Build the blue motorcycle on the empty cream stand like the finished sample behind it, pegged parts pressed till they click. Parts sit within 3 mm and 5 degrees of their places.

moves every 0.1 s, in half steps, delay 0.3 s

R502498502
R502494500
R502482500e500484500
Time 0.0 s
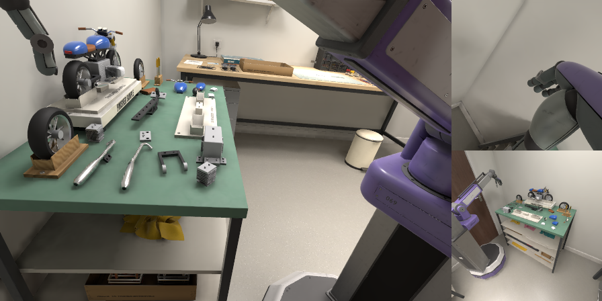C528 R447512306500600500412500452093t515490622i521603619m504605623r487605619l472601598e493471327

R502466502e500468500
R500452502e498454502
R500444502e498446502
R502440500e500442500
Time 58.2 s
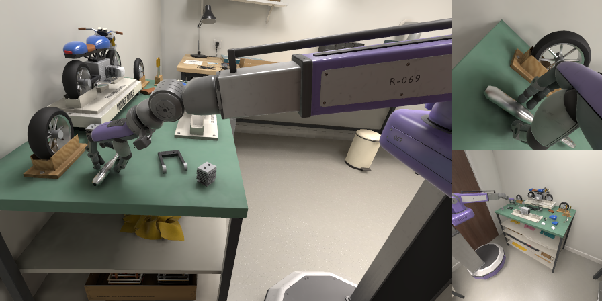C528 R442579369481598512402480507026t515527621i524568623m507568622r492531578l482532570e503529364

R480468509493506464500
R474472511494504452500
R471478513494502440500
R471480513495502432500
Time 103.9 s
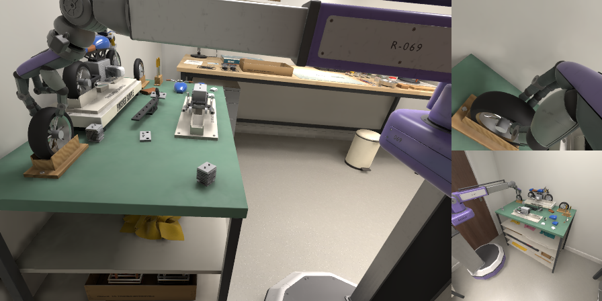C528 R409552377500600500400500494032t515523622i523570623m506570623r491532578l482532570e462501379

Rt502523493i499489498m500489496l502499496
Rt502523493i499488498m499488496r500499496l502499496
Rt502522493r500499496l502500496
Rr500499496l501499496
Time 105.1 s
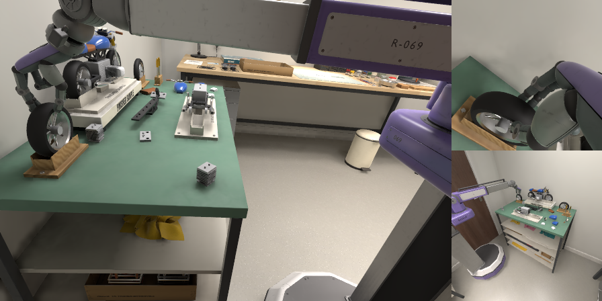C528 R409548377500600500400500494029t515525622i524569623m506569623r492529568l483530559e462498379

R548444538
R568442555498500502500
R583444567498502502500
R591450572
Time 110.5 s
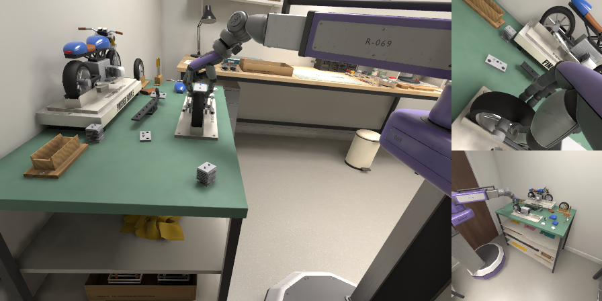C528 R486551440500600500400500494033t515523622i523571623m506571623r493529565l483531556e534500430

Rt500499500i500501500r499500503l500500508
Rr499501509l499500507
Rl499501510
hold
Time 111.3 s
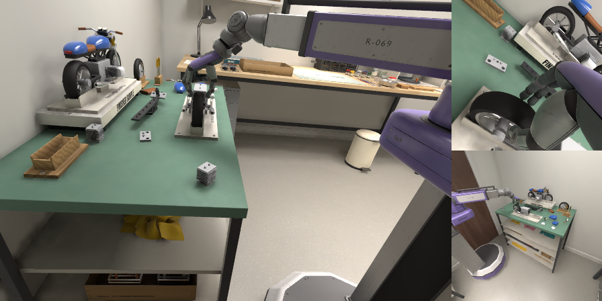C528 R487551440500600500400500494040t515519622i523575623m506575623r492530575l482531568e534500430

R502466498
R502454498
R502452500
R500456500
R500464500
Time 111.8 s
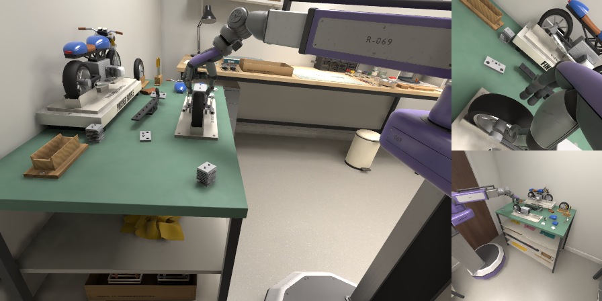C528 R486548440500600500400500494040t515520622i523575623m506575623r491531578l482532570e534498430

R500480500
R502492500
hold
hold
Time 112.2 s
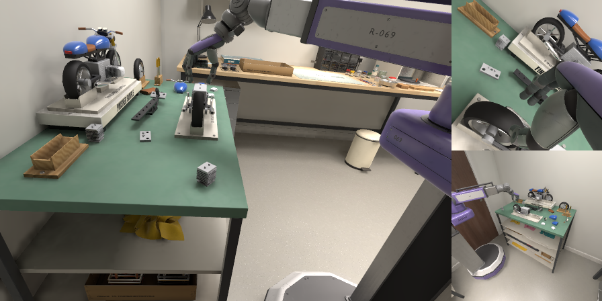C528 R486539440500600500400500494040t515520622i523575623m506575623r491531578l481532570e534490430

hold
B500498500
B502492500
B503483500
B505473500
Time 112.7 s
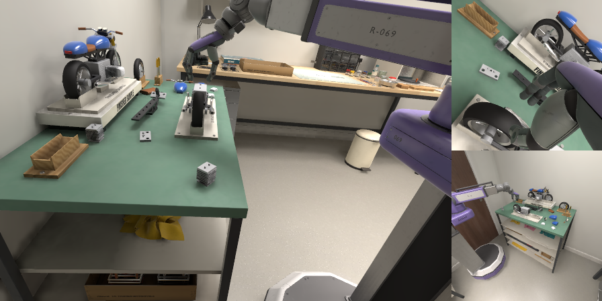C528 R487538440500600500400500494040t515520622i523575623m506575623r491531578l481532570e534490430

B507465500
B508457500
B509450500
B511444500
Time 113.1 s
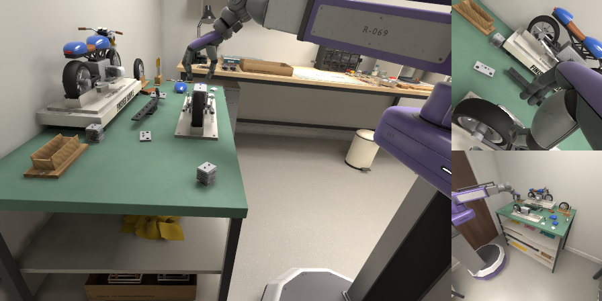C528 R485538446500600500400500494040t515520622i523575623m506575623r491531578l481532570e532490436

B512440500
B512436500
B512434500
B513431500
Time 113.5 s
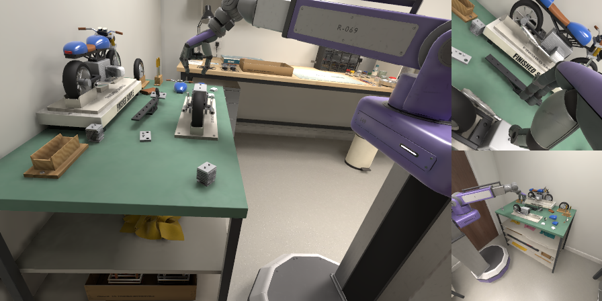C528 R480538467500600500400500494040t515520622i523575623m506575623r491531578l481532570e527490457

B513431500
B513433500
B512436500
B511440500
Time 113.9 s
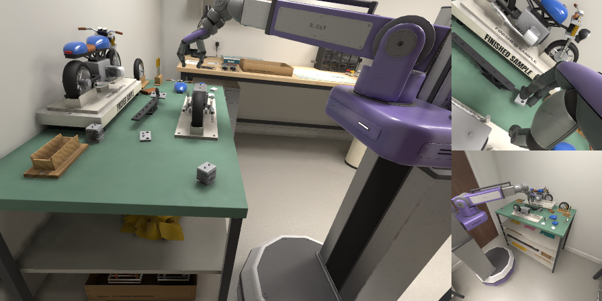C528 R472538496500600500400500494040t515520622i523575623m506575623r491531578l481532570e519490485

B510444500
B509450500
B508457500
B507465500
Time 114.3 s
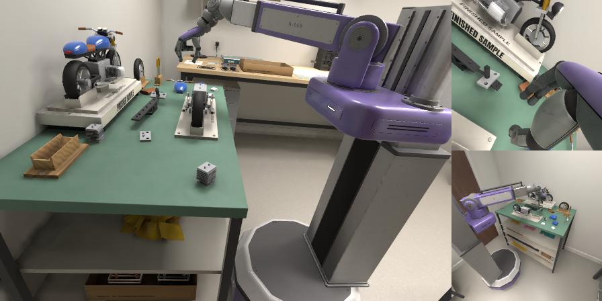C528 R465538524500600500400500494040t515520622i523575623m506575623r491531578l481532570e512490513

B505474500
B503482500
B502492500
hold
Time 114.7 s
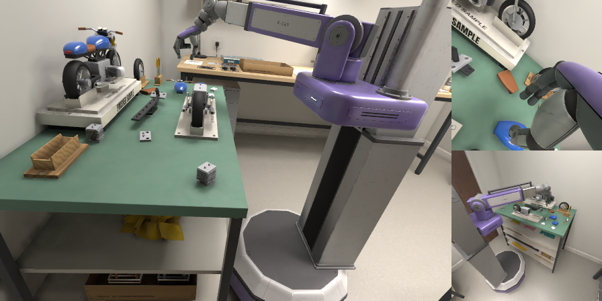C528 R460538543500600500400500494040t515520622i523575623m506575623r491531578l481532570e507490532

hold
hold
hold
hold
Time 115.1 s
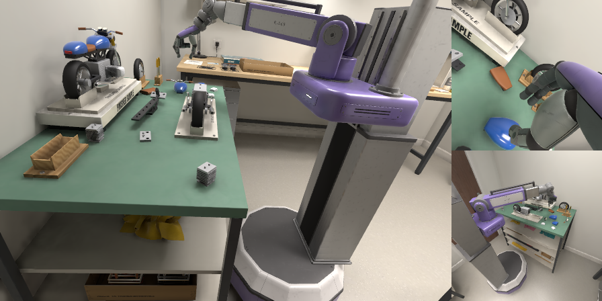C528 R459538547500600500400500494040t515520622i523575623m506575623r491531578l481532570e506490536

hold
R474498507504500500500t500502500i500498500m500497500
R445496516508500500500t500504499m500497499r500500499l501500500
R411496526512500502500t501511497i500494499m500494498r500499497l501500498
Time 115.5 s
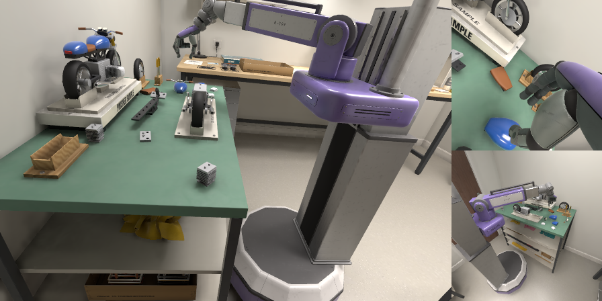C528 R459538547500600500400500494040t515520622i523575623m506575623r491531578l481532570e506490537

R391496530514500501500t499500500i501500500m500499500r501500500l501500501
R381496533516500501500t500506499i500496499m500496499r500499499l501500500
R379494533516500501500t499496502i500501501m500502501r500500501l500500502
R381494535516502501500i500501500
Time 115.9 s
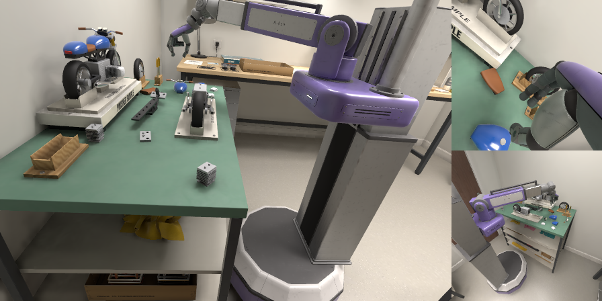C528 R449538550500600505400500494033t516524621i523572623m506572622r491531578l482532570e496489538

R381494535516502503500
R389494531516500503500
R405496526514500501500
R429496519512500502500
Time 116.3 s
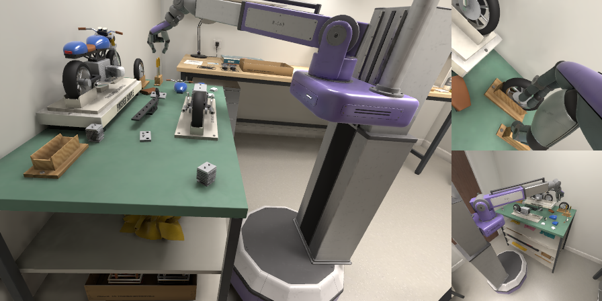C528 R424537557500599515400501494031t515525622i523571623m506571623r491531578l481532570e473488541

R453496514
R478496507504500502500
hold
hold
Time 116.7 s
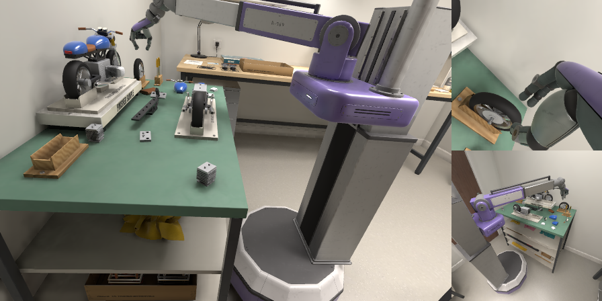C528 R403536563500597525400501495034t515524622i524572623m506572623r491531578l481532571e453488544

hold
hold
R498522496
R494544492
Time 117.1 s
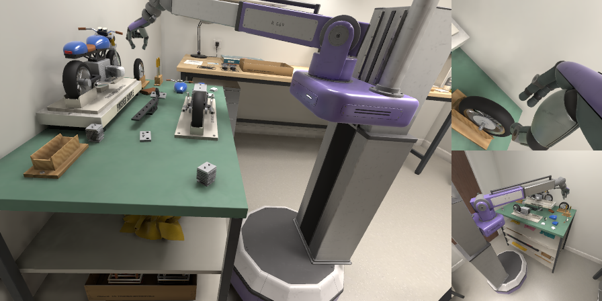C528 R400536564499596526400500495034t515523622i524572623m506572623r491531578l481532571e450488544

R490558490
R492556494500500502500
R496548500
R500532504t500503500m500498500
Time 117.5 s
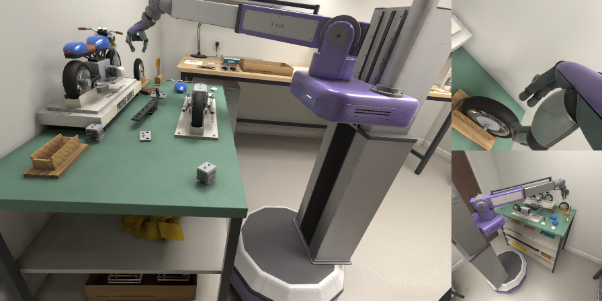C528 R399541563499597526400500495034t515523622i524572623m506572623r491531578l481532571e450492543

R502518504t500506500i500497500m500495500
R502506502m500495500
Rt500505500m500495500
Rt500505500i500497500m500495500
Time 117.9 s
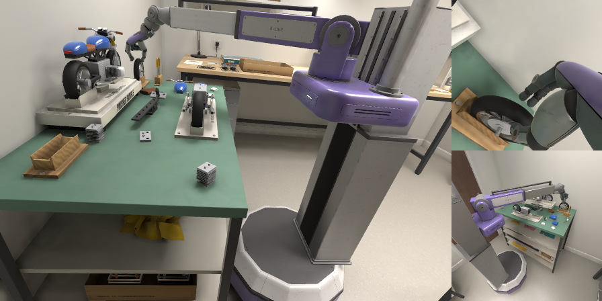C528 R398551563498597526400500495033t515524622i524572623m506572623r491531578l481532571e449501543

Rt500505500m500495500
Rt500500499i500497501m500500499
Rt500499499i500497500m500500499
Ri500496500
